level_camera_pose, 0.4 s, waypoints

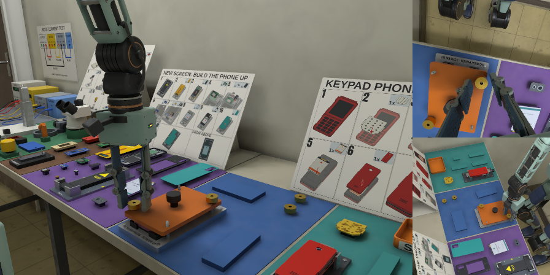R -153 303 635, 0 100 0, -96 0 28, 39. Base. Camera 366, -1 27 96, 100 3 0
R462576409500600500404500528039 B500500500

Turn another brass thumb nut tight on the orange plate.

R462576409500600500409500542000
